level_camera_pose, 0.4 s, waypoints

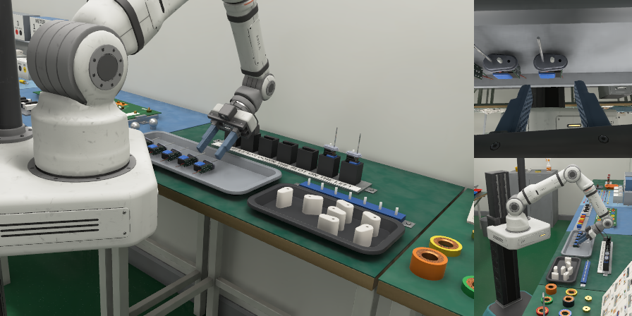R -39 360 1058, -50 63 -60, 80 5 -60, 47. Base. Camera 1212, 2 33 94, 100 -7 0
R490590514450563440580505440047 B500500500

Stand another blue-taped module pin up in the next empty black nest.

R490598515451563440580505440047
